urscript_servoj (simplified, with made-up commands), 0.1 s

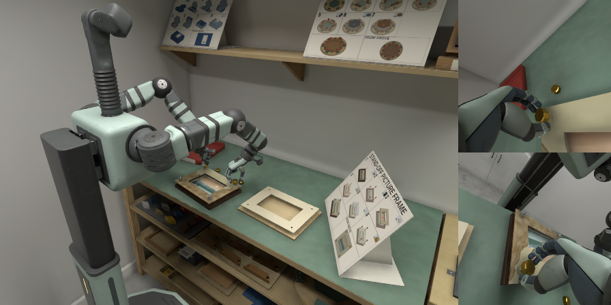R joints 101 8 10 57 -34 -70 -112, 508 -140 931, 0 0 -100, -75 66 0, 29, tips 13 19 104, 21 61 105, 5 60 105, -8 36 47. L joints 112 -10 37 95 57 10 42, 520 76 933, 0 1 -100, -86 -51 0, 28, tips 13 -19 104, 20 -60 106, 5 -61 105, -9 -37 47. Torso joints 825. Base. Camera -343 -886 1617, 66 61 -43, 68 -74 -1
right: servoj([1.7573, 0.1317, 0.1694, 1.0005, -0.5951, -1.2155, -1.9501])
right: rq_move(163)
right: set_thumb([0.013, 0.019, 0.104])
right: set_index([0.021, 0.061, 0.105])
right: set_middle([0.005, 0.060, 0.105])
right: set_ring([-0.008, 0.036, 0.047])
left: servoj([1.9585, -0.1781, 0.6398, 1.6583, 1.0009, 0.1692, 0.7399])
left: rq_move(165)
left: set_thumb([0.013, -0.019, 0.104])
left: set_index([0.020, -0.060, 0.106])
left: set_middle([0.005, -0.061, 0.105])
left: set_ring([-0.009, -0.037, 0.047])
set_torso([0.825])
set_base([0.000, 0.000, 0.0000])

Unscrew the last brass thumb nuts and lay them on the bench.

right: servoj([1.8597, 0.2323, 0.1947, 1.2455, -0.4821, -0.9116, -1.7773])
right: rq_move(140)
right: set_thumb([0.013, 0.016, 0.104])
right: set_index([0.020, 0.064, 0.105])
right: set_middle([0.005, 0.064, 0.105])
right: set_ring([-0.008, 0.034, 0.053])
left: servoj([2.0307, -0.0538, 0.5392, 1.8208, 0.6539, 0.3891, 0.2799])
left: rq_move(137)
left: set_thumb([0.013, -0.014, 0.104])
left: set_index([0.020, -0.065, 0.105])
left: set_middle([0.005, -0.064, 0.105])
left: set_ring([-0.009, -0.036, 0.051])
